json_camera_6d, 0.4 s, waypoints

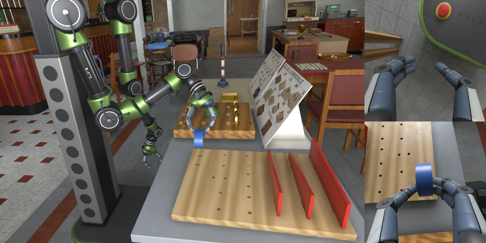R 68 30 954, -6 98 -18, -98 -2 20, 26, tips 0 -22 144, 12 21 146, -12 21 146. L -180 284 1621, 26 93 25, -96 28 -7, 40, tips 0 29 146, 12 -28 147, -12 -28 147. Base. Camera 1284, -7 -91 -40
{"right": {"position": [0.068, 0.030, 0.954], "rotation": [-0.196, -0.185, -0.963, -0.979, -0.023, 0.204], "gripper": 0.026, "thumb": [0.000, -0.022, 0.144], "index": [0.012, 0.021, 0.146], "middle": [-0.012, 0.021, 0.146]}, "left": {"position": [-0.180, 0.284, 1.621], "rotation": [0.133, 0.226, -0.965, -0.957, 0.284, -0.066], "gripper": 0.040, "thumb": [0.000, 0.029, 0.146], "index": [0.012, -0.028, 0.147], "middle": [-0.012, -0.028, 0.147]}, "base": [0.000, 0.000, 0.000]}

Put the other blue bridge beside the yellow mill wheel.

{"right": {"position": [0.040, -0.049, 1.099], "rotation": [-0.179, -0.187, -0.966, -0.982, -0.032, 0.188], "gripper": 0.012, "thumb": [0.000, -0.004, 0.138], "index": [0.012, 0.006, 0.141], "middle": [-0.012, 0.005, 0.140]}, "left": {"position": [-0.180, 0.284, 1.621], "rotation": [0.133, 0.225, -0.965, -0.956, 0.284, -0.066], "gripper": 0.040, "thumb": [0.000, 0.029, 0.146], "index": [0.012, -0.028, 0.147], "middle": [-0.012, -0.028, 0.147]}, "base": [0.000, 0.000, 0.000]}
